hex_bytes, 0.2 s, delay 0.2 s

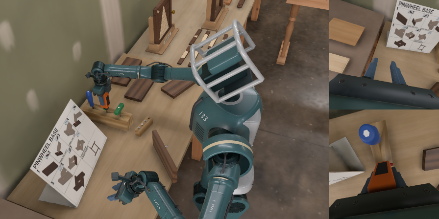R -339 1279 1349, 1 100 0, 35 0 94, 42. L -214 1165 716, -66 72 21, 30 -1 96, 36. Base. Camera 2240, -1 71 71, 100 2 0

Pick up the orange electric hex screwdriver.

7FD80275D800800800B64800800800800800800ACF800800800
